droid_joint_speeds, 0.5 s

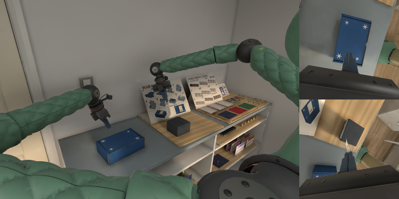R joints 114 20 -120 79 121 -94 90, 853 -94 239, -27 -20 -94, -62 -72 32, 0. L joints 95 59 -94 104 103 -72 -33, 792 297 176, 9 -33 -94, -97 -24 0, 0. Torso joints 659. Base. Camera 4 413 604, 85 -39 -34, -42 -91 -1

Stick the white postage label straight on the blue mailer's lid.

[0.00, 0.06, 0.16, 0.35, -0.36, 0.42, -0.67, 1.00, 0.00, 0.00, 0.00, 0.00, 0.00, 0.00, 0.00, 1.00, -0.001, 0.000, 0.000, 0.000]
